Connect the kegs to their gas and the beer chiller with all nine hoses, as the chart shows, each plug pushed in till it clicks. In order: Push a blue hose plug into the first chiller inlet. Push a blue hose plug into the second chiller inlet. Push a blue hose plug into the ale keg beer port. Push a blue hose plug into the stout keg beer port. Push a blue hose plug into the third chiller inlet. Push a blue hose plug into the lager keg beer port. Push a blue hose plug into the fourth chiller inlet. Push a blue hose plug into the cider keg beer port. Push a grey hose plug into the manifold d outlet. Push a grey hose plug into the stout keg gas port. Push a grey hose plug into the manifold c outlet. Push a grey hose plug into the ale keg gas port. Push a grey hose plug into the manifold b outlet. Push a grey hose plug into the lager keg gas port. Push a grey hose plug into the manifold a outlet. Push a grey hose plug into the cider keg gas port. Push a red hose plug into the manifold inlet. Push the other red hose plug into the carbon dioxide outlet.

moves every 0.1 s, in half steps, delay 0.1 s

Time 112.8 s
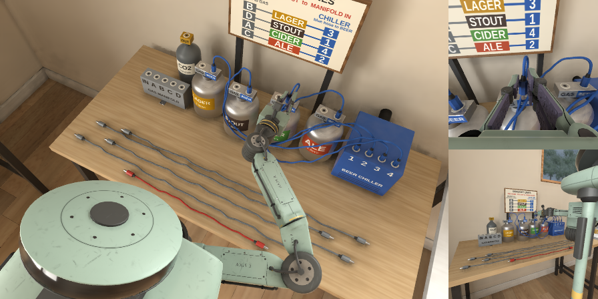C559 R558725434548509587587501451016e550726294

R507502514
R499500503
hold
R503502501501498502500
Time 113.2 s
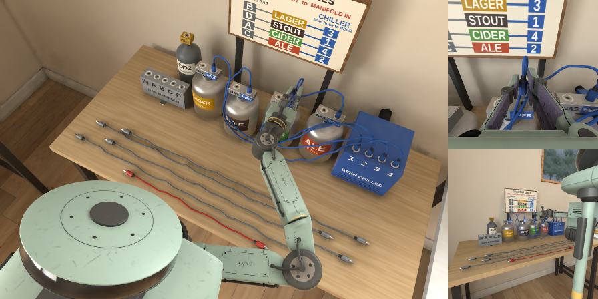C559 R561725437547506588588498453016e551727295

R510506497500494500500
R519508490500488500500
R531508481500482500500
R537506476500478500500
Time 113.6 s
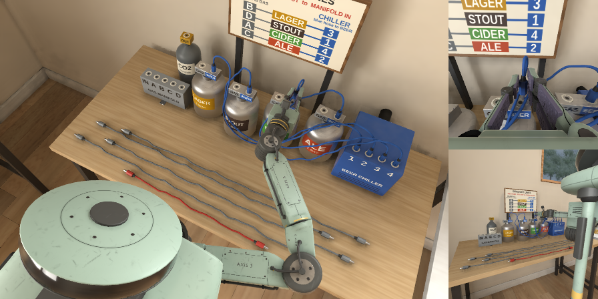C559 R562726436543506590590499457016e550728292

R533502476500478500500
R522500482500482500500
R512500489500486500500
R500500500500488500500
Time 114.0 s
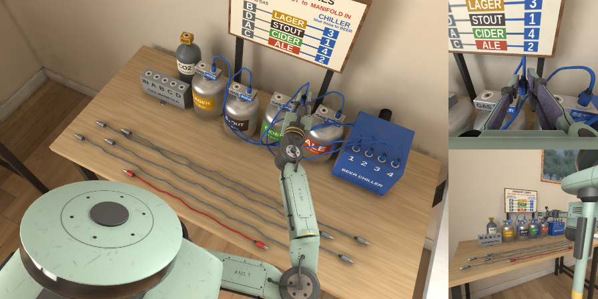C559 R569727432530506595595499470016e548726283

R486498512
R474498520500496500500
R466496525
R468496526
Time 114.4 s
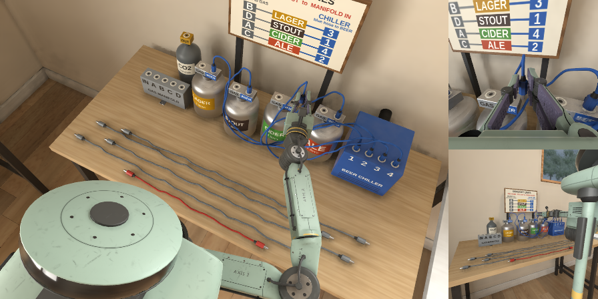C559 R566726434524506597597499476016e548725285

R475496517
R485498510
R491500505
hold
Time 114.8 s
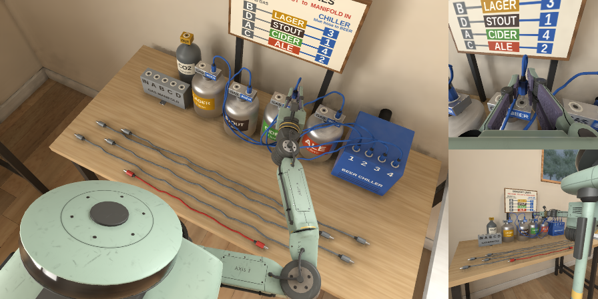C559 R561726437524506597597499476016e549725287

R500500500
hold
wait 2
R501506497504500500500
R501510497509500500500
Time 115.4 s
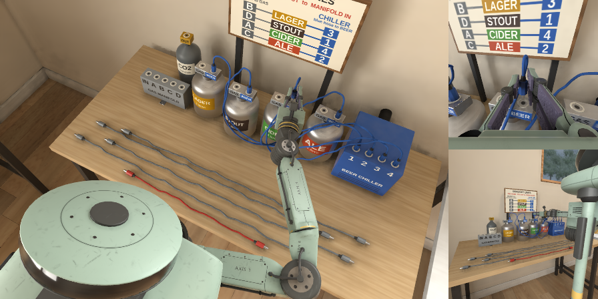C559 R561726438524506597597499476016e549726288

R501512497
R500512500
R500516500
R500522500
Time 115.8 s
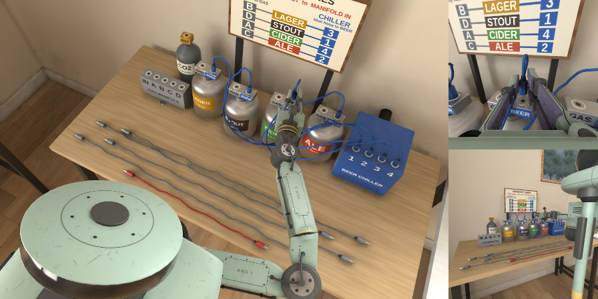C559 R561728437524502597597500476016e550733287

R500528500496500502500
R500534500494500501500
R500534500492500502500
R500536500
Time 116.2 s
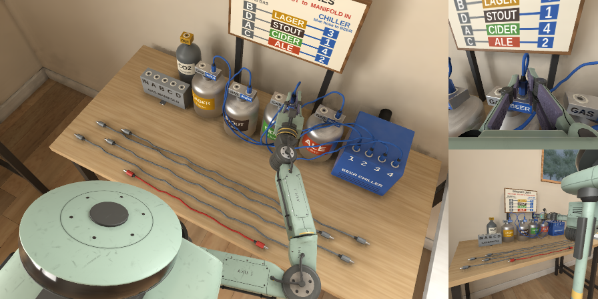C559 R561732437524502597597498476016e550737287

R501534502491500505500
R501532502
hold
R501530502493500504500
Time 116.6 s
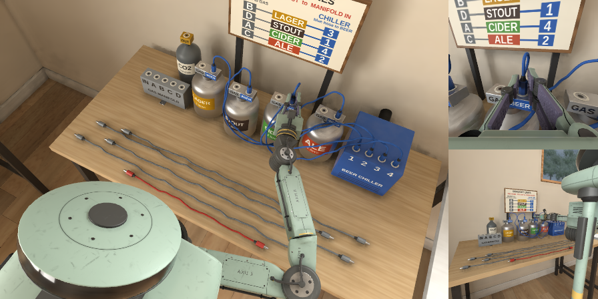C559 R561733437524503597597498476016e550737287

R501524502496500505500
R501514502497500504500
R501506502499500503500
R501500502
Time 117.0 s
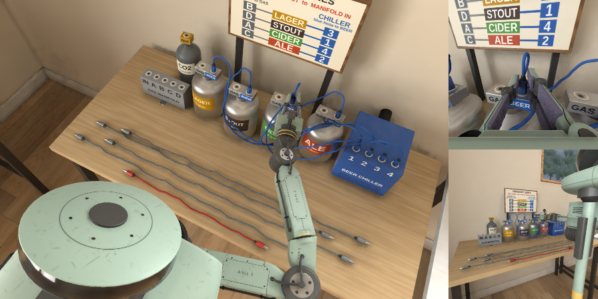C559 R561733437524502597597499476016e550738287

hold
R501500502500500500500
hold
hold
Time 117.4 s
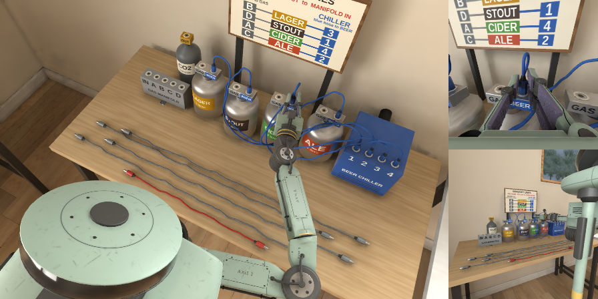C559 R561733437524503597597499476016e550737287

R501500502500500500512
hold
hold
hold
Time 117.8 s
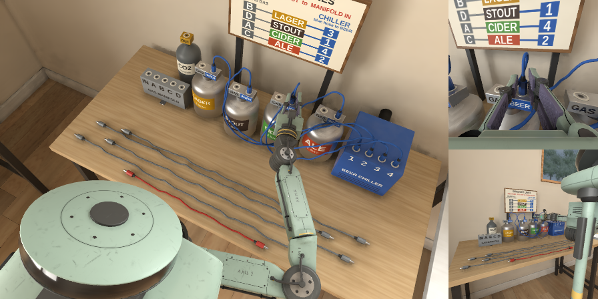C559 R561733437524503597597499476027e550737287

R497500495501502502500
R482498474499510507500e495506482
R464494449496518514500e490496467
R442494440493528529500e491474473
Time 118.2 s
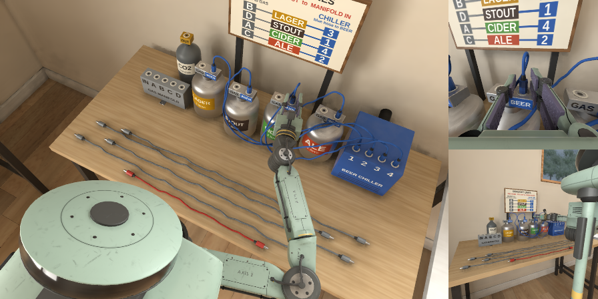C559 R559733434528504596596502472028e549737284

R424500445491534543500e496454500
R408506458488536551500e502440535
R399508467485534553500
R390510476485530553500
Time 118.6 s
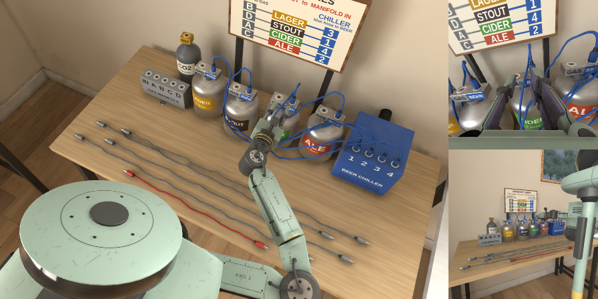C559 R543732423545521587583527450028e549727288

R384512486486524550500
R375514498486518550500
R369518508488512549500e495454616
R371520516489508544500e489462617
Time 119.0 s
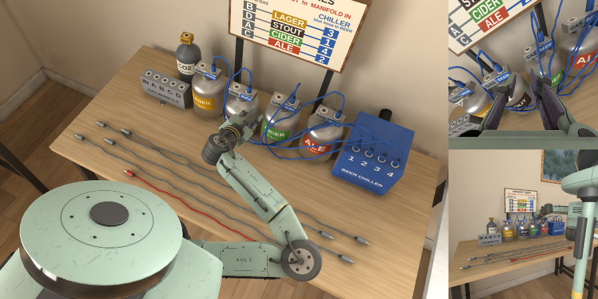C559 R522734420547543577563545437028e550719303

R368522520490506541500e484470619
R371524525490506541500e476478619
R372524527489504540500
R373524528486504539500
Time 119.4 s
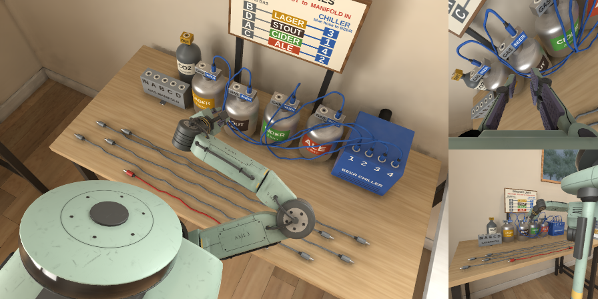C559 R495739424535561571544557430028e547712327

R373526528486504537500
R372528531485504535500e449496610
R372528531484506533500e440496606
R374528530483508532500e433500601
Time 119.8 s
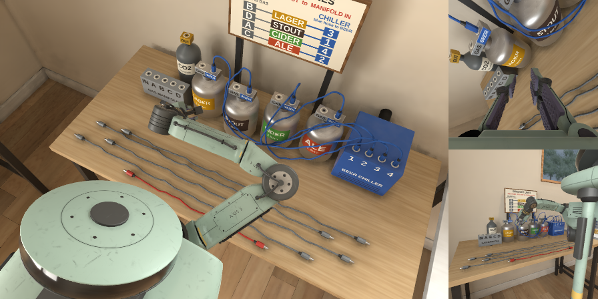C559 R466745431517576562524558422028e534710357

R372530531480512531500e424506601
R376530531478514527500e417508596
R378532530476516524500e410512590
R381538531474518520500e401514583
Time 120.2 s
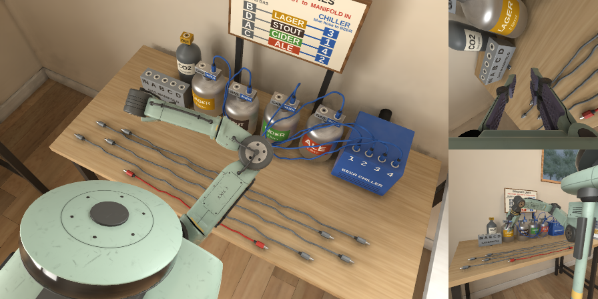C559 R442750436507586550507550414028e521711373

R381542531474524518500
R387548530473528517500
R392554527468532517500
R413562523466534513500
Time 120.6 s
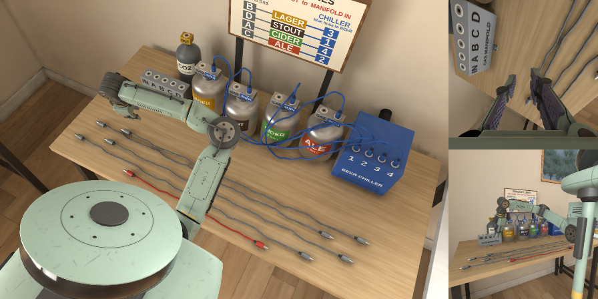C559 R417759442502595532486531406028e499715389

R433562519466534509500e415540536
R461556512469532505500e438534524
R480546506475526504500e459532517
R495530503485516501500e481520508
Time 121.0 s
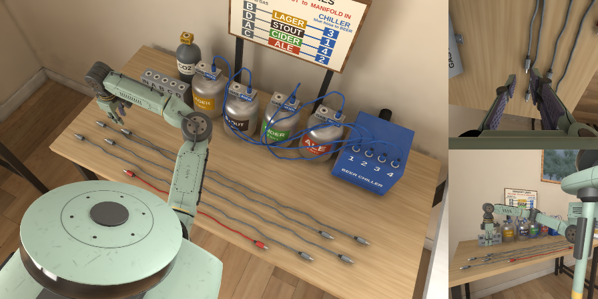C559 R402772446500600504459504409028e478725398

hold
hold
R500498500
hold
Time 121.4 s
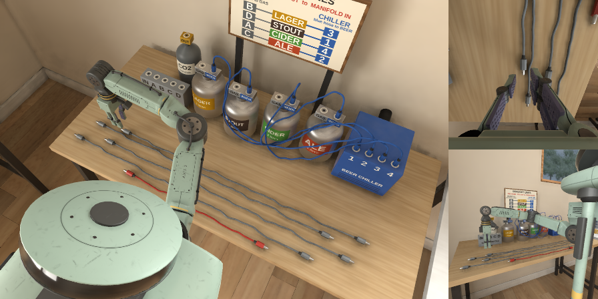C559 R402775446500600500455500411028e477726398

hold
R520520492499500503500
R537542485499502503500
R538560487
R519558492
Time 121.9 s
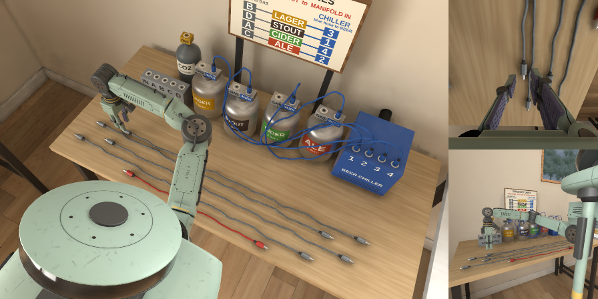C559 R407780444499600500455500411028e485730398

R505548497e509518500
R503532501
R507516510
R510508519
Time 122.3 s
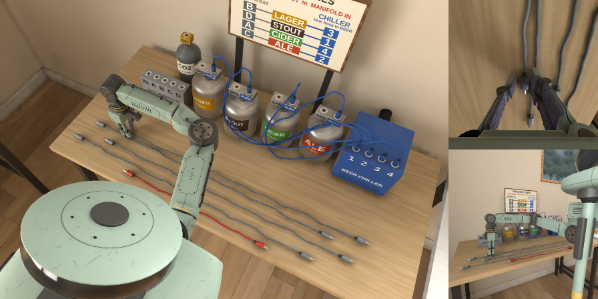C559 R408789444499600500455500411028e486733398

R507508517
R504514507
R500510500
hold
